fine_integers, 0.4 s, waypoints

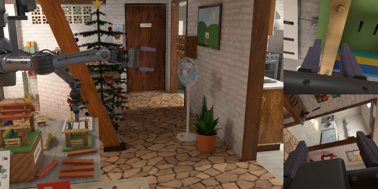R 754 -560 1499, 87 -49 -10, 3 -14 99, 94. L 486 267 947, 0 0 -100, -23 -97 0, 36. Base. Camera 131 -1899 1692, 37 89 -25, 92 -39 -1
75383,-55951,149882,15499,7974,8700,9400,48595,26651,94702,-31189,3652,-30,3574,0,0,0

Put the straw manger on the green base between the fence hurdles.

75385,-55941,149880,15500,7973,8702,9400,46415,30235,99252,-31281,3086,-23,3574,-1,-1,0
